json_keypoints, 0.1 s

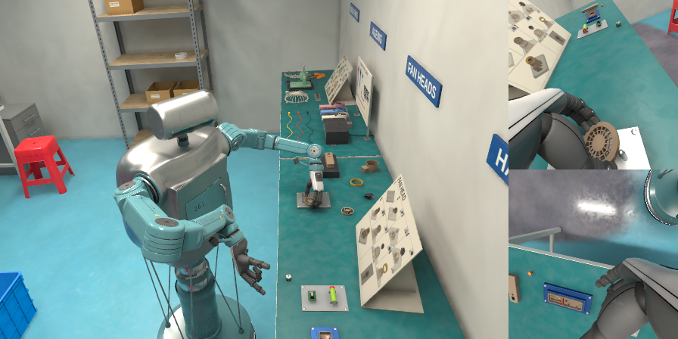R 476 -157 191, 98 -11 -19, -19 0 -98, 72, tips 15 -12 123, 16 106 124, 6 43 75. L 319 477 33, -26 -13 -96, -78 61 14, 53, tips 15 -11 124, 24 -79 125, 6 -80 125. Base. Camera 952 -842 1045, -50 71 -50, 84 54 -7
{"right": {"points": [358.6, -143.6, 213.6, 484.4, -156.6, 236.1, 467.1, -156.5, 146.1], "thumb": [15.2, -12.2, 123.0], "index": [15.6, 105.5, 123.8], "middle": [6.3, 43.3, 74.7]}, "left": {"points": [351.0, 491.9, 148.2, 290.7, 499.1, 38.4, 347.8, 454.5, 28.5], "thumb": [15.2, -11.3, 124.1], "index": [24.0, -79.4, 125.4], "middle": [6.1, -79.6, 124.9]}, "base": [0.0, 0.0, 0.000]}

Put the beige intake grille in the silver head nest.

{"right": {"points": [361.8, -104.0, 203.9, 483.0, -144.3, 217.0, 469.0, -110.2, 133.6], "thumb": [15.0, -12.0, 123.1], "index": [15.5, 105.6, 124.0], "middle": [6.3, 43.3, 74.5]}, "left": {"points": [351.3, 492.2, 148.5, 296.8, 494.9, 37.7, 342.3, 459.3, 29.8], "thumb": [16.1, -27.2, 122.3], "index": [23.1, -70.1, 124.3], "middle": [6.1, -71.3, 123.2]}, "base": [0.0, 0.1, 0.000]}
